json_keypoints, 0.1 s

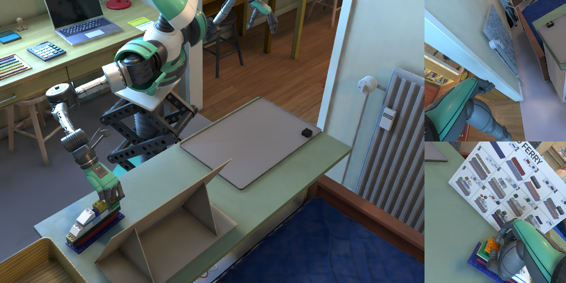R 227 -683 87, 0 -1 -100, 97 -23 0, 8, tips 18 31 106, 18 62 108, 6 45 62, -10 43 56, -22 42 51. L 362 436 210, 0 0 -100, -100 0 0, 96, tips 15 12 123, 21 -106 124, 4 -106 125, -13 -107 122, -28 -104 102. Base. Camera 876 -1442 1115, -29 71 -64, 92 38 1
{"right": {"points": [227.9, -681.6, 206.9, 213.8, -679.6, 86.9, 241.2, -686.0, 86.9], "thumb": [17.8, 30.8, 106.3], "index": [17.9, 62.5, 107.9], "middle": [6.2, 45.4, 62.4], "ring": [-10.0, 42.5, 56.0], "little": [-21.9, 42.2, 50.8]}, "left": {"points": [362.2, 436.2, 329.8, 304.1, 436.2, 209.8, 420.1, 436.1, 209.8], "thumb": [15.0, 12.0, 123.1], "index": [21.1, -105.7, 124.2], "middle": [4.0, -106.2, 125.3], "ring": [-12.5, -106.9, 121.5], "little": [-28.1, -104.4, 102.2]}, "base": [0.0, 0.0, 0.000]}

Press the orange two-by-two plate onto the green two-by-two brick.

{"right": {"points": [227.1, -681.6, 203.6, 216.8, -680.7, 83.6, 236.3, -685.2, 83.6], "thumb": [17.7, 33.8, 104.3], "index": [18.9, 57.1, 105.5], "middle": [6.2, 44.6, 62.9], "ring": [-10.5, 42.0, 56.6], "little": [-21.6, 42.2, 50.7]}, "left": {"points": [362.1, 436.3, 329.9, 304.1, 436.3, 209.9, 420.1, 436.2, 209.9]}, "base": [0.1, 0.0, 0.000]}
